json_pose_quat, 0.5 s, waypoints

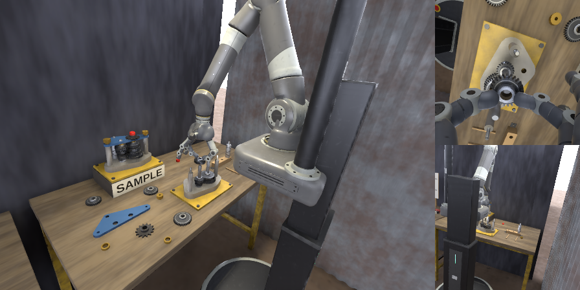R 393 63 187, 1 0 -100, 96 27 1, 20, tips 0 -24 158, 30 95 176, 0 19 160, -30 95 176. Base. Camera -159 665 589, 56 -74 -37, -77 -63 9
{"arm": {"position": [0.393, 0.063, 0.187], "rotation": [0.004, 0.603, 0.798, 0.003], "gripper": 0.020, "thumb": [0.000, -0.024, 0.158], "index": [0.030, 0.095, 0.176], "middle": [0.000, 0.019, 0.160], "ring": [-0.030, 0.095, 0.176]}, "base": [0.000, 0.000, 0.000]}

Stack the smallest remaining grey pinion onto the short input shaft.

{"arm": {"position": [0.392, 0.062, 0.162], "rotation": [-0.020, 0.603, 0.797, -0.017], "gripper": 0.005, "thumb": [0.000, -0.011, 0.150], "middle": [0.000, 0.002, 0.151], "ring": [-0.030, 0.094, 0.176]}}
